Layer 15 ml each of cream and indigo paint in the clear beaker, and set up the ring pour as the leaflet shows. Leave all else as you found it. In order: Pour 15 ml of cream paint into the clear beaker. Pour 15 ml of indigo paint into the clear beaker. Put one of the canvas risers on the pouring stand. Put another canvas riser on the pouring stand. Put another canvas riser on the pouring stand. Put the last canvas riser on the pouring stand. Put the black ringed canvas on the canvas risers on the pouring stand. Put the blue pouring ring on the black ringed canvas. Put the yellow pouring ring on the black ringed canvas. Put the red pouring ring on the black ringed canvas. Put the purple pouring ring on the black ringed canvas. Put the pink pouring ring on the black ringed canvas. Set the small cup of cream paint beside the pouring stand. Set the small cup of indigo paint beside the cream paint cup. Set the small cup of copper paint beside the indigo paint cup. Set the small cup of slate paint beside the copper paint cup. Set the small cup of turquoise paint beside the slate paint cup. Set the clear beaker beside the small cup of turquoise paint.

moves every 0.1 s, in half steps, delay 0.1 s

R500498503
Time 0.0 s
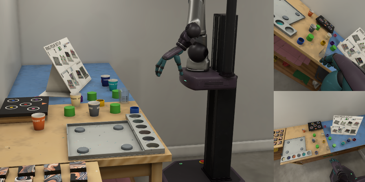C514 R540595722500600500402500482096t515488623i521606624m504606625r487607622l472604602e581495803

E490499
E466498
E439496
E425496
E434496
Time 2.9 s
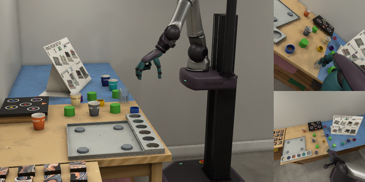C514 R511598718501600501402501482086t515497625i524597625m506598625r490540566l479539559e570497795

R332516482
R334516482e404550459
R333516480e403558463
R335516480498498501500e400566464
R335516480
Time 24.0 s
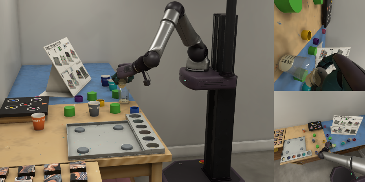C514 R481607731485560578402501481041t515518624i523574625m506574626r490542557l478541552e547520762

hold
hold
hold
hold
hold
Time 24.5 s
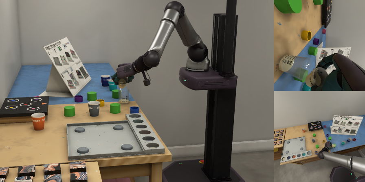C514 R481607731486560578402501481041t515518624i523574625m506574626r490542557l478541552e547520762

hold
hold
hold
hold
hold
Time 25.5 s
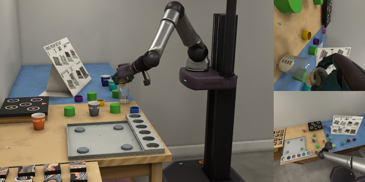C514 R481607731486560578402501481041t515518624i523574625m506574626r490542557l478541552e547520762

hold
R501498511486502498500
R499500516472502496500
R498498522461502492500
R498498522457500491500
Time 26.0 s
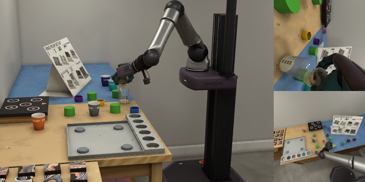C514 R481607731487566574402501482041t515518625i523573625m506574626r490542557l478541552e547518765

R499492518457500491500
R501486519457500491500
R499478516458500494500e524460561
R499474518461500492500e528462560
R499468516461500492500
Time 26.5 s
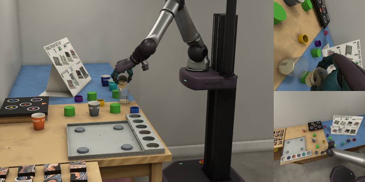C514 R481606734492586550402501482041t515518625i523573625m506574625r490542557l478541552e549509779

R494466519462500493500
R477478527472502496500
R454494543482504499500
R424510561485512500500
R399514579483520501500
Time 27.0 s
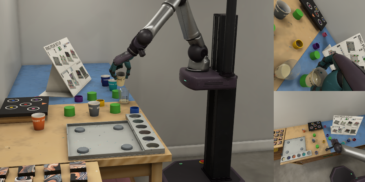C514 R477602738496596528402501482041t515518625i523573625m506573625r490542557l478541552e553504790

R381518592479528502500
R375522598477530501500
R380530594477530501500
R395542586479528502500
R422558565480524503500e446536501
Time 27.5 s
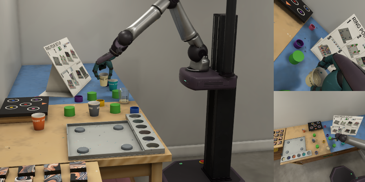C514 R455606754499599516400499499041t515518625i523573625m506573625r490542557l478541552e542508795

R452568542484520504500e456536487
R477560520489514503500e470528481
R493542508493510502500
R499522504
hold
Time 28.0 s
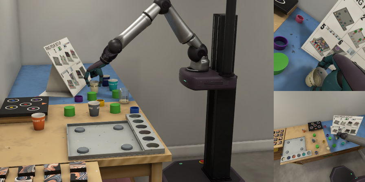C514 R441619764499600503401499515041t515518625i523573625m506573625r490542557l478541552e533515794

R501502502
hold
hold
hold
Rt500506499i500498500m500497499
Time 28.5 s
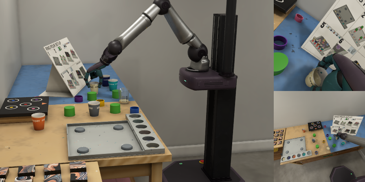C514 R441621765499600503401499516040t515518625i523573625m506573625r490542557l478541552e533515794

R501498502t500503500i500499500m500499500
Rt500499500i500501500m500501500
Rt500497500i500503500m500503500
Rt500495500i500505500m500504500
R503494503t500488500i500512500m500513500r500500502l500500502
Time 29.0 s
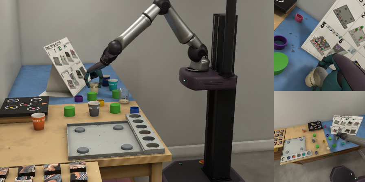C514 R441621765499600503401499516044t515516625i524575626m506575625r490542557l478541552e533515794

R504478514t500480500i500521500m500521500r500500504l500500503
R509458526499496502500r500500504l500500503
R520428546499488504500t500491499r500498506l501498504
R536406554498476506500r500498504
R560404545496472505500r500499503l501499503
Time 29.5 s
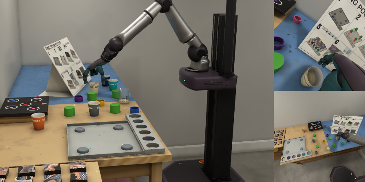C514 R443615768498600503401498514086t515496625i524597626m506597626r490542562l478541556e536512798

R583422523496470505500
R605462485498468506500r500500501
R620498454498466506500l500500501e584464498
R625530437498464506500e570474475
R620542440498466506500
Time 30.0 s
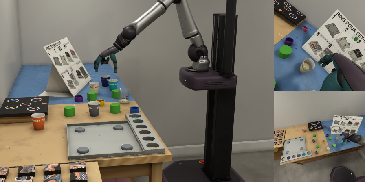C514 R457601772494600500400494494087t515496624i524598626m506597625r490540566l479539559e555500808

R600540467498470506500
R572528503497476503500e550490467
R537512551497476503500e540492478
R502496590497476503500e524494497
R472486623497474503500e499498512
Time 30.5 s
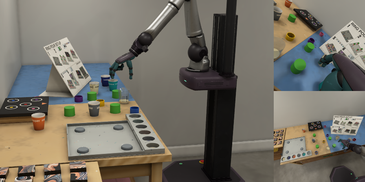C514 R479608765489599497405489470087t515496624i524598626m506597625r490540566l479539560e568497801

R450482640497478503500
R432486645499484502500
R419490639
R414500622500498500500
R415508604
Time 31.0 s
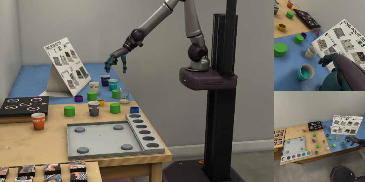C514 R468605793488599494411486456087t515496624i524598626m506597625r490540566l479539560e562498803

R430510575
R448510549
R472504525
hold
hold
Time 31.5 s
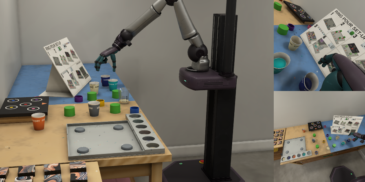C514 R454607809488599494411486456087t515496624i524598626m506597625r490540566l479539560e547504805

hold
hold
hold
R502500499
hold
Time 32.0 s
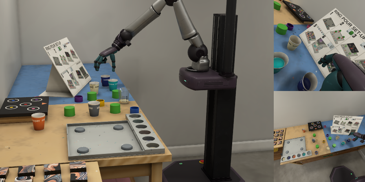C514 R453607809488599494411486456087t515496624i524598626m506597625r490540566l479539560e547504805

hold
hold
R502516499t500507500i500495500m500494500
R503534497t500503501i500499500m500499500
R503554497t500507501i500498500m500497500r500500499l500500499e467518499
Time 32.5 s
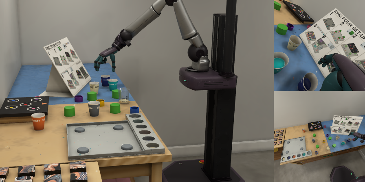C514 R453607809488599494411486456086t515496624i524597626m506597625r490540566l479539560e547504805

R502560499t500504500i500496500m500495500r500500501l501500500
R502554501t500502500i500496500m500495500r500500501
R502542501t500501499i500496500m500495500
Rt500502500i500496500
R504510501i500496500
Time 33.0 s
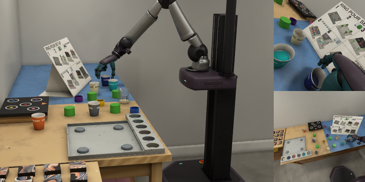C514 R453619808488599494411486456072t515503625i524591626m506589625r490540567l479539560e540508806

Rt500502500i500499500m500498500r500500499
Rt500506500i500498500m500496499r500500497l500500498
Rt499500500i500500499m501499500r500500499l500499500
Rt500502500i500497500m501496500r500500501
Rt500503499i500495500m500495500l500500501
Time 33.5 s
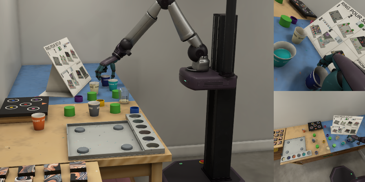C514 R454621808488599494411486456063t515508625i524587625m506585625r490540565l479539559e539509806

Rt500503499i500494500
Rt500504500i500495500m500495500
Rt500505500i500495500m500495500
Rt500505500i500495500m500495500
Rt500504500i500495500m500495500
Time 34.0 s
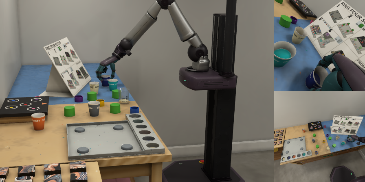C514 R454621808488599494411486456053t515512624i523580625m506579625r490540566l479539560e539509806

Rt500504500i500495500m500495500
Rt500499500i500495500m500501500
Ri500495500
Rt500505500i500499500m500498500r500500499
Rt500510499i500499499m500495499r500500497l500500497
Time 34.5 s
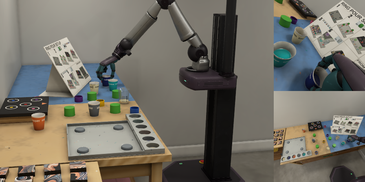C514 R454621808488599494411486456046t515513624i524573626m506576625r490540566l479539560e539509806

R501496502l501500497
R500478500i499496499m500495499r500500497
R501454498502502501500r500500497l501501497
R505424489505504504500
R511404478509508505500t501507499i500497500r500500497l500500498
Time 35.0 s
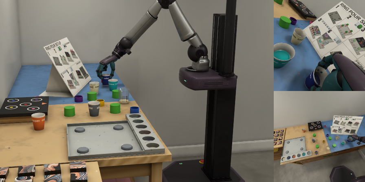C514 R454618808488599494411486457042t515516624i523573625m506574625r490540562l479539556e541507805

R521392452513510504500r500501497l500500498
R529394429515512505500
R536414408517510505500
R538440399515510505500r500501499l500501499
R538464399513510504500e566488459
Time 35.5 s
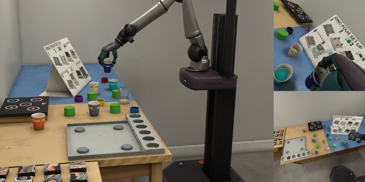C514 R457599800485599503409487461041t516517624i524573625m506573625r490541559l479540553e562499800

R535478402512510503500e555496454
R536486408511508505500e550502444
R536492406511508505500e549510427
R538496401512508503500e551518411
R542500394513508504500e555528398
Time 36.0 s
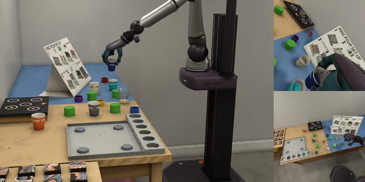C514 R465592779482597514407488466041t516517624i524573625m506573625r490542558l478541552e574498789

R545506384513510504500
R548514372515512506500
R549518369515512506500
R549522377515510506500
R540518399513508504500
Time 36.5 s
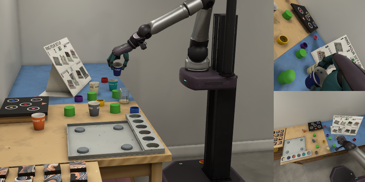C514 R474594751480594526405487473041t516517624i524573625m506573625r490542558l478541552e588508762

R533516424510508503500
R521510452
R511506476502502501500
hold
hold
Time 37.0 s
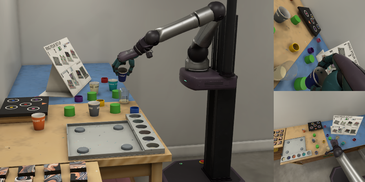C514 R481597736479592534404487476041t516517624i524573625m506573625r490542558l478541552e597520749

hold
hold
hold
R501498504
hold
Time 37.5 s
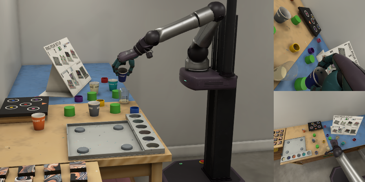C514 R481597735479592534404487476041t516517624i524573625m506573625r490542558l478541552e597520749

hold
hold
hold
hold
hold
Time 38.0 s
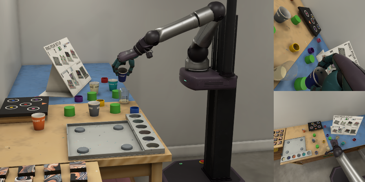C514 R481597735479592534404487476041t516517624i524573625m506573625r490542558l478541552e597520749

hold
hold
hold
R502500501505500504500t499506499
R502504501509498505500
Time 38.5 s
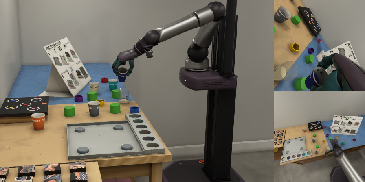C514 R481597735479592534404487476041t516517624i524573625m506573625r490542558l478541552e597520749

R503508497515498506500
R504510495517498505500
R505516491525500505500
R505522489531500507500
R506530487539500509500
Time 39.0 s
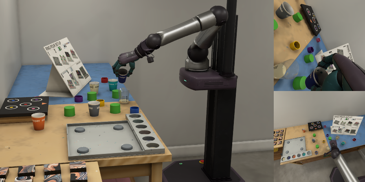C514 R481599735476587543404486474041t515517624i524572625m506573625r490542558l478541552e600526744

R506534485541500508500
R506534485541500508500
R504532487539500508500t501507500
R503524490531500507500
R502516492525500505500
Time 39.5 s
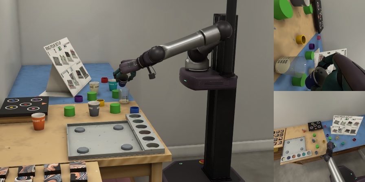C514 R482605732471568567405489470041t515517624i524572625m506573625r490542558l478541552e603544733

R502506492524500505500
R504502493525500505500
R502500492529500507500
R504500493534500506500
R504502493539500508500
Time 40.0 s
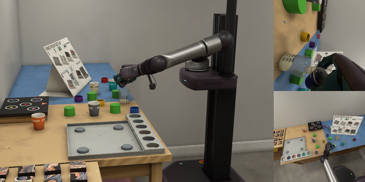C514 R482607731468552579406491468040t515517624i524572625m506573625r490542558l478541552e604555729

R504502493539500508500
R502502494535500508500
R501500498527500506500
R500500500518500503500
hold
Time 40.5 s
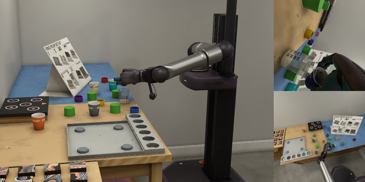C514 R482606729466529589406495466040t515517624i524572625m506573625r490542558l478541552e604567726

hold
hold
hold
hold
hold
